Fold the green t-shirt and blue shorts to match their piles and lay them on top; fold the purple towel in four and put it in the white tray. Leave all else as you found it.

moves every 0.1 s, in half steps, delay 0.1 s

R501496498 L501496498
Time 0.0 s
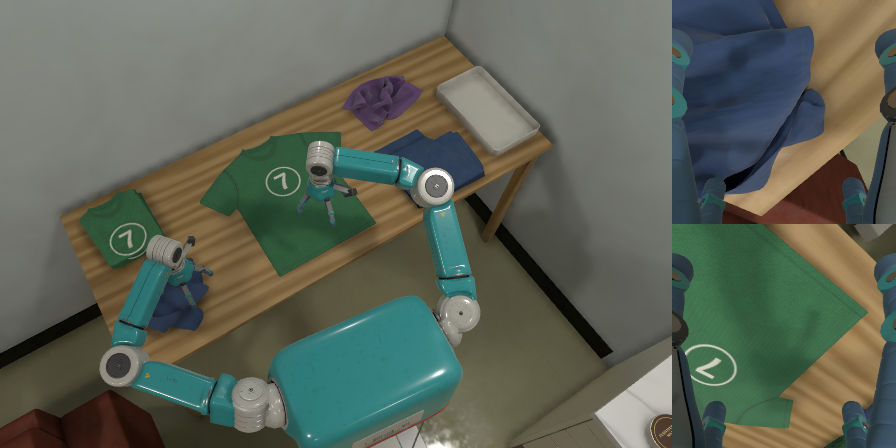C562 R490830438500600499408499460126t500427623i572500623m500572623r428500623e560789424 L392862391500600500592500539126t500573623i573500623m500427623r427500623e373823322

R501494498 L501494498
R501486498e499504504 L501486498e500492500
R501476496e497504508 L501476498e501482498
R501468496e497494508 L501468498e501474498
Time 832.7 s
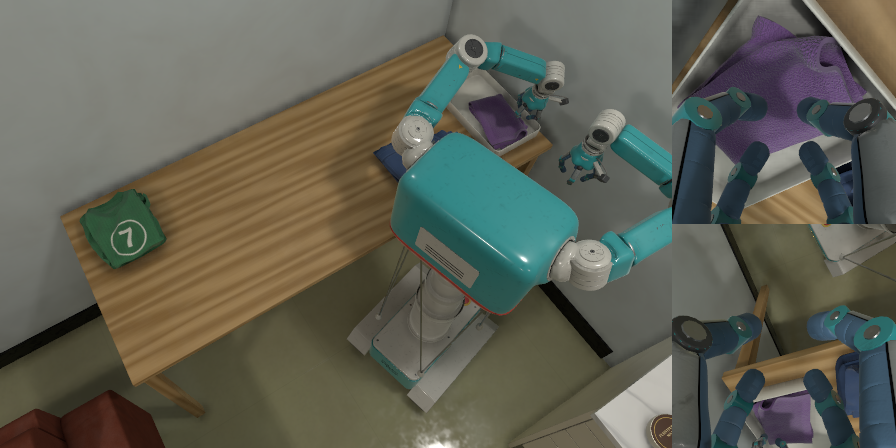C562 R671826457500600500416500555042t500472624i528500623m500528623r472500623e720788408 L662862543495599516549517415030t500520624i523500623m500477623r476500623e594788536

L503528510483500493500
L501526508486500495500
L501520506488500497500
L500512504492500499500
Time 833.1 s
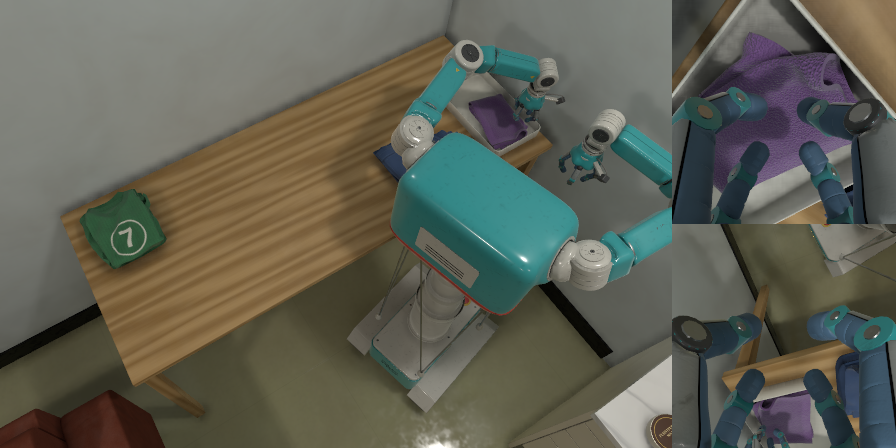C562 R671826457500600500416500555042t500472624i528500623m500528623r472500623e720788408 L663868545499600504550504413030t500520624i523500623m500477623r476500623e593795537

L500504500496500498500
hold
hold
L498500500
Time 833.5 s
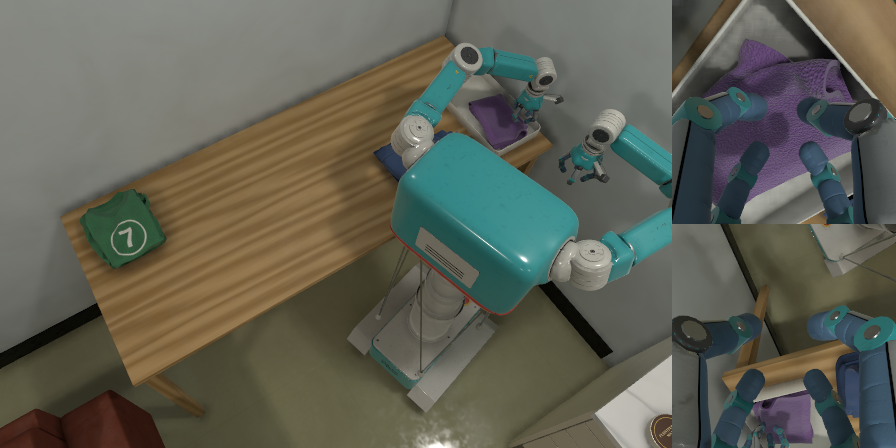C562 R671826457500600500416500555042t500472624i528500623m500528623r472500623e720788408 L663870546500600500550500413030t500520624i523500623m500477623r476500623e593797537

L498502498
L498506498
L498510496
L496514496
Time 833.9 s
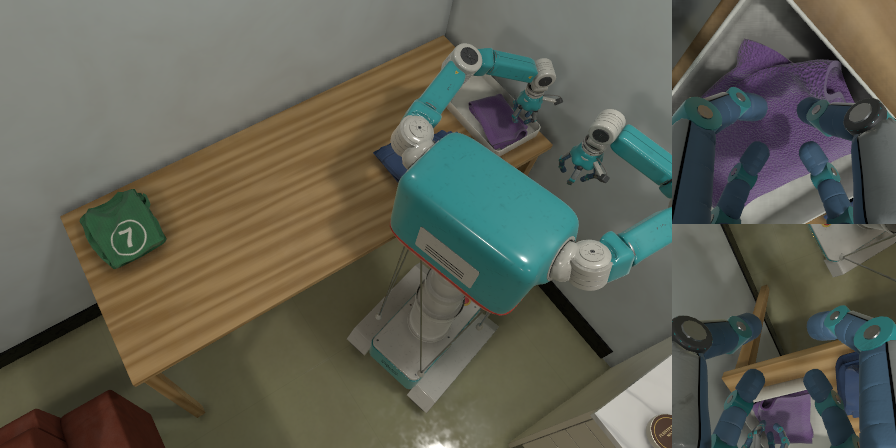C562 R671826457500600500416500555042t500472624i528500623m500528623r472500623e720788408 L663872546500600500550500413030t500520624i523500623m500477623r476500623e593798537

L496516496
L498516496
L498518496
L498518498
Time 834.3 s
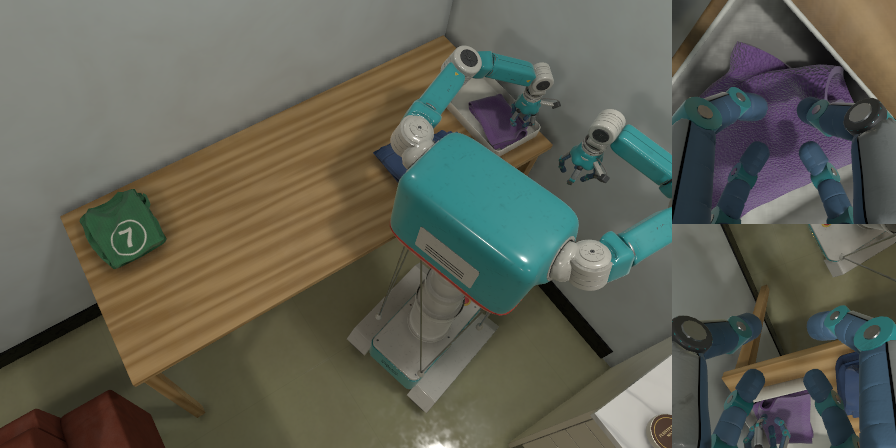C562 R671826457500600500416500555042t500472624i528500623m500528623r472500623e720788408 L662876545500600500550500413030t500520624i523500623m500477623r476500623e593800537

L498518500
L498516500
L498516500
L498518500
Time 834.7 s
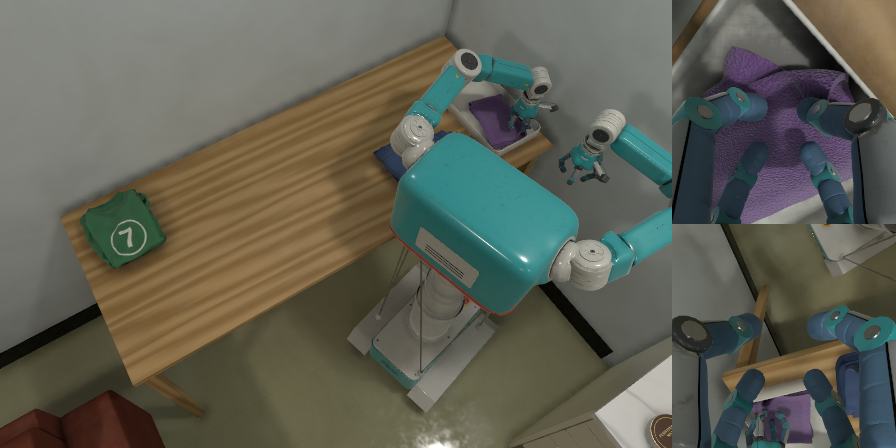C562 R671826457500600500416500555042t500472624i528500623m500528623r472500623e720788408 L662880545500600500550500413030t500520624i523500623m500477623r476500623e594803537

L500518498
L500514498
L500510500
L498508500
